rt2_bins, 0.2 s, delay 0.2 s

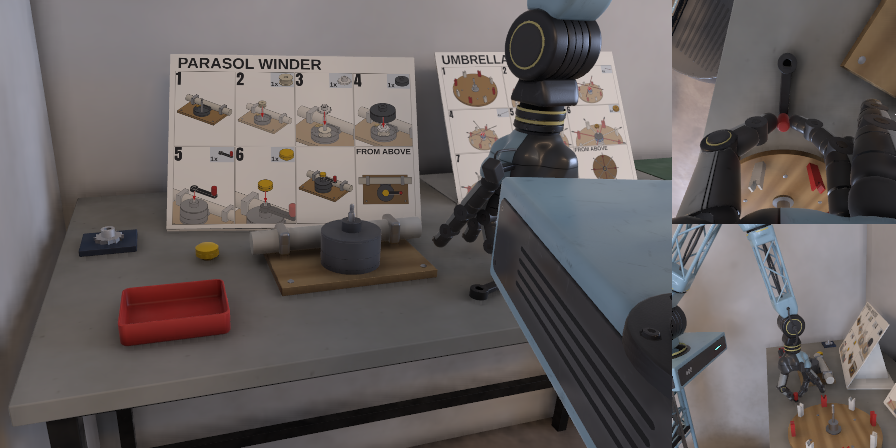R 490 104 815, -1 3 -100, 77 64 1, 14, tips 0 -21 175, 30 107 171, 0 17 177, -30 100 175. Camera -230 354 1139, 93 -1 -36, 0 -100 2

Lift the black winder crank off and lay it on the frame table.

0 128 128 128 128 128 128 212 128 123 128 128 134 124 128 133 128 128 136 123
